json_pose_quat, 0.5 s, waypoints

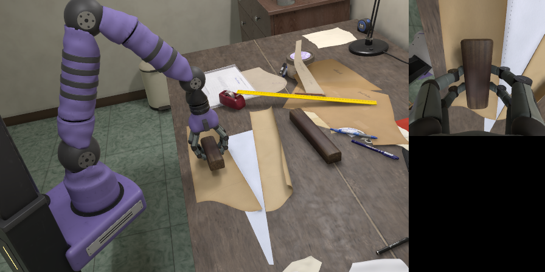R 372 -211 61, 1 -8 -100, 76 -64 6, 40, tips 18 -27 146, 18 29 146, -18 28 146, -18 -27 146. Camera -412 -919 822, 61 57 -55, 59 -79 -15
{"arm": {"position": [0.372, -0.211, 0.061], "rotation": [0.040, 0.907, 0.420, -0.011], "gripper": 0.040, "thumb": [0.018, -0.027, 0.146], "index": [0.018, 0.029, 0.146], "middle": [-0.018, 0.028, 0.146], "ring": [-0.018, -0.027, 0.146]}}

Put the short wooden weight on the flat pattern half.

{"arm": {"position": [0.372, -0.213, 0.027], "rotation": [0.040, 0.907, 0.418, -0.011], "gripper": 0.026, "thumb": [0.018, 0.004, 0.132], "index": [0.018, -0.015, 0.124], "middle": [-0.018, -0.015, 0.124], "ring": [-0.018, 0.015, 0.125]}}
